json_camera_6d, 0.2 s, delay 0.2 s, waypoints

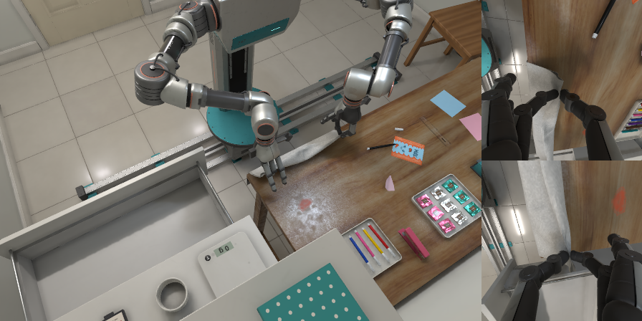R 88 26 1162, 8 61 79, 49 67 -56, 0, tips 0 3 141, 23 78 145, 0 19 143, -23 87 141. L 375 -99 1234, 3 63 77, 50 66 -56, 0, tips 0 4 145, 23 -78 145, 0 -13 146, -23 -87 141. Base. Camera 1857, 1 -49 -87
{"right": {"position": [0.088, 0.026, 1.162], "rotation": [0.869, -0.429, 0.246, 0.489, 0.668, -0.561], "gripper": 0.000, "thumb": [0.000, 0.003, 0.141], "index": [0.023, 0.078, 0.145], "middle": [0.000, 0.019, 0.143], "ring": [-0.023, 0.087, 0.141]}, "left": {"position": [0.375, -0.099, 1.234], "rotation": [0.868, -0.402, 0.292, 0.496, 0.662, -0.562], "gripper": 0.000, "thumb": [0.000, 0.004, 0.145], "index": [0.023, -0.078, 0.145], "middle": [0.000, -0.013, 0.146], "ring": [-0.023, -0.087, 0.141]}, "base": [0.000, 0.000, 0.000]}

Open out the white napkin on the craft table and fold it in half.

{"right": {"position": [0.119, 0.095, 1.166], "rotation": [0.870, -0.427, 0.248, 0.490, 0.688, -0.536], "gripper": 0.000, "thumb": [0.000, 0.030, 0.120], "index": [0.023, 0.078, 0.145], "middle": [0.000, -0.024, 0.116], "ring": [-0.023, 0.088, 0.140]}, "left": {"position": [0.409, -0.030, 1.234], "rotation": [0.864, -0.387, 0.323, 0.504, 0.639, -0.581], "gripper": 0.000, "thumb": [0.000, -0.032, 0.118], "index": [0.023, -0.077, 0.145], "middle": [0.000, 0.036, 0.107], "ring": [-0.023, -0.087, 0.141]}, "base": [0.000, 0.000, -0.001]}
